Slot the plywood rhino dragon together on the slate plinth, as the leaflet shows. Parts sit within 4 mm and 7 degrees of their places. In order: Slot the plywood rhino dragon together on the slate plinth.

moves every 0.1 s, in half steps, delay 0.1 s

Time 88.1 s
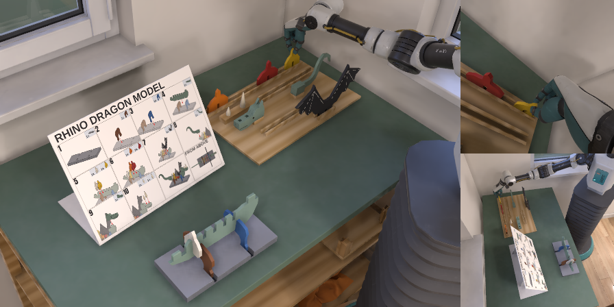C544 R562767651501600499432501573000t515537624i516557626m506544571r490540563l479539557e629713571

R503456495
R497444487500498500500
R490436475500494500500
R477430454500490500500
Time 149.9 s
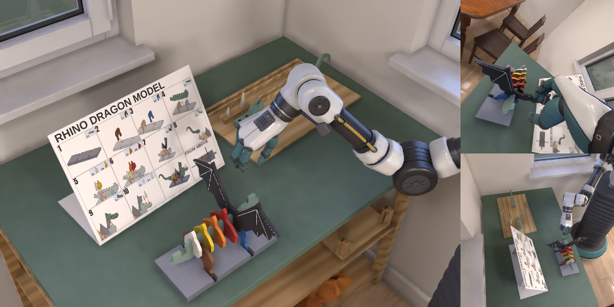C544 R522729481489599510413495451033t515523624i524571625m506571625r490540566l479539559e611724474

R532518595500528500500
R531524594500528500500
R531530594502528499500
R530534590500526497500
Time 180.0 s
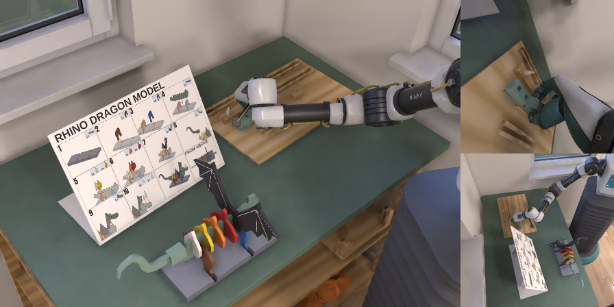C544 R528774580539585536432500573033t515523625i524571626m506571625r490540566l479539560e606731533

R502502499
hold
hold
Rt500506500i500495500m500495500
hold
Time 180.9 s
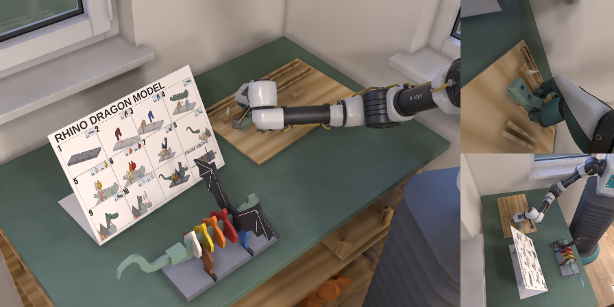C544 R528775580539585536432500573023t515527625i524564626m506565625r490540566l479539560e606731532

Ri500500499m500494499
Rt500506499i499497498m500498498
Rt501513498i499494498m500496498r500500497l500500497
Rt502518496i499491498m499494497l501500497
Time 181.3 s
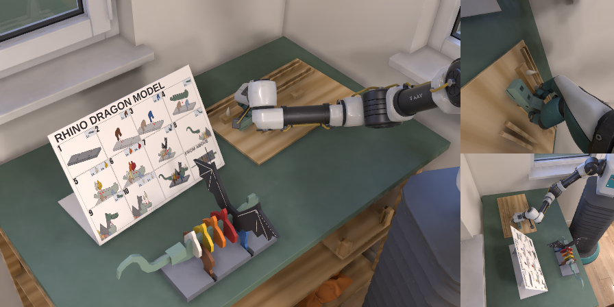C544 R528775581539585536432500573021t515526624i523561625m507562625r490540566l479539559e606731532

Rm499493497r500500497
Rt501517495i498490497m499491496r500500497l501501498
Rl501500498
Rm500491497r500500497l500500498
Ri499490497r500500497l500500498
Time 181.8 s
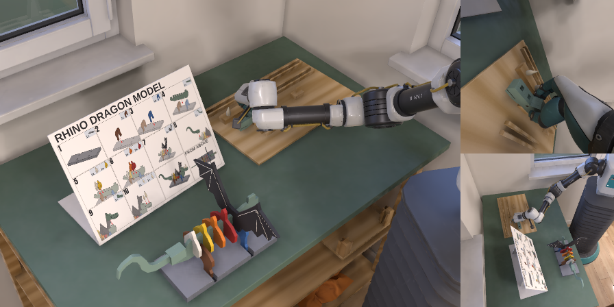C544 R528775580539585536432500573019t515527624i523561626m506561625r490540561l479540555e606731532

hold
R502492499r500501498l500501498
R500488497
R502478496
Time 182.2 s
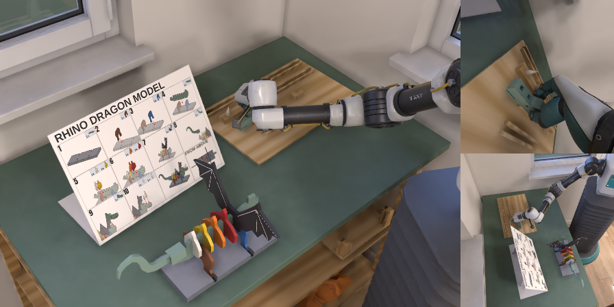C544 R528775581539585536432500573019t515527624i524561626m507561626r490541558l479541552e606731533

R503470497r499501498l500501499
R503464497
R502462499
R500454490497494497500r500502499
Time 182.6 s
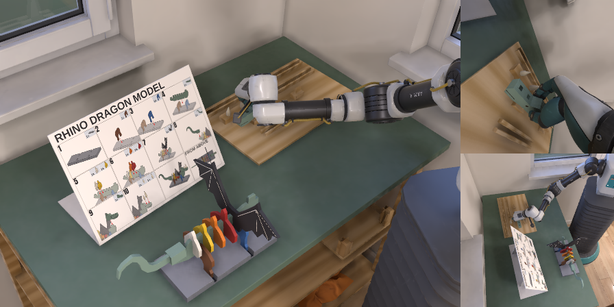C544 R528770580539585536432500573019t515527624i524561626m507561626r490541556l478542551e607729535

R495442475490486490500
R491438461483478486500
R488444451476470481500
R487454443473466480500
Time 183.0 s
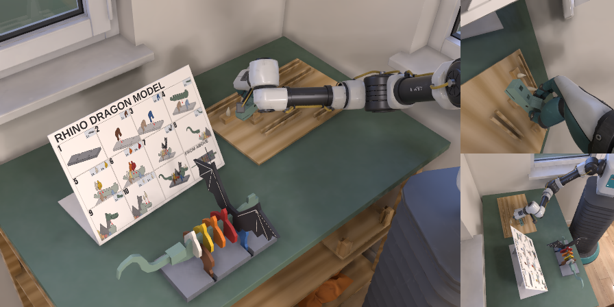C544 R527758573541585533422514561019t515527624i524561626m507561626r490543556l478542551e606723540

R486460442475462482500
R486466439476460483500
R487468441476460483500
R486470439476458486500
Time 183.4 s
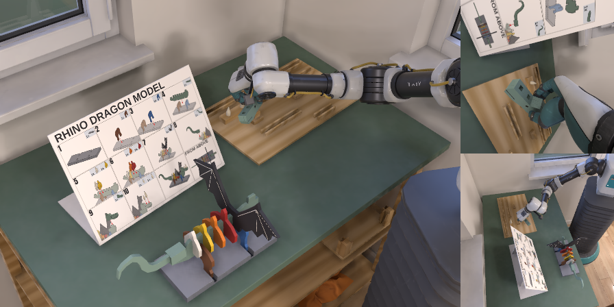C544 R524751561544585530412533533019t515527624i524561626m507561626r490543556l478542551e602719542

R487472441478458489500
R487474441480458491500
R490476441480456491500
R490478441481456492500
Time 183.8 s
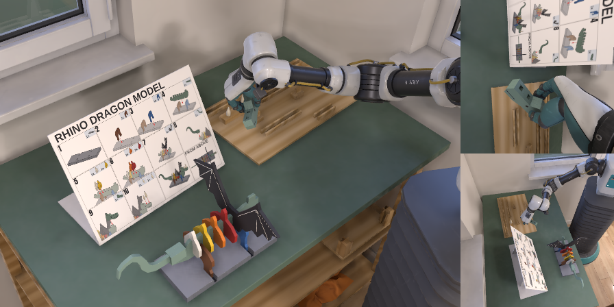C544 R521746549540586531410543499019t515527624i524561626m507561626r490543556l478542551e599718541

R490478441481454495500
R490480441482454497500
R491480442483454498500
R494482443484454500500
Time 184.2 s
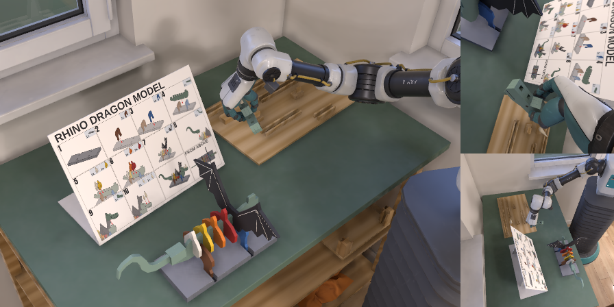C544 R519743537532589532417543464019t515527624i524561626m507561626r490543556l478542551e596718539

R495482444483454501500
R495482444484454503500
R495484444485454504500t502517495
R497484443487454506500
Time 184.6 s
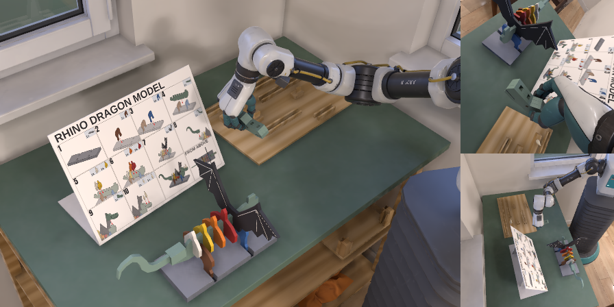C544 R517740527522592532431538438019t515527624i524561626m507561626r490543556l478542551e594718539

R498484444487454506500
R500484446485454507500
R501486445485452510500
R504488445486454511500
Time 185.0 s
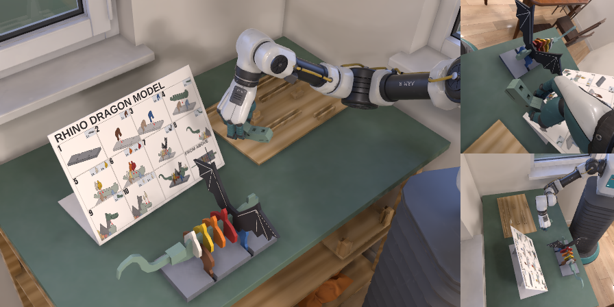C544 R516738516507596527455527415019t515527624i524561626m507561626r490543556l478542551e592718536

R504488445488454510500
R504490445486454511500
R505490447487454513500
R506492448486456514500
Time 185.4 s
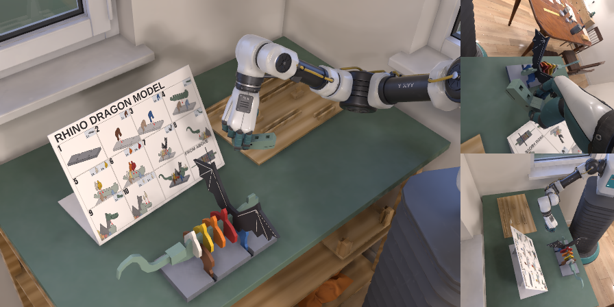C544 R516737504491598518485516402019t515527624i524561626m507561626r490543556l478542551e590720534

R509492448486456514500
R510494450487456516500
R512496451487456516500
R513498450486456517500
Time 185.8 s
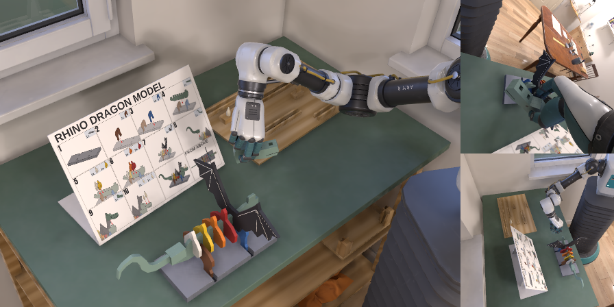C544 R517736493476597503515507401019t515527624i524561626m507561626r490543556l478542551e590721532

R516500450487456519500
R517502452485458520500
R519506453485458520500
R518510456487462516500
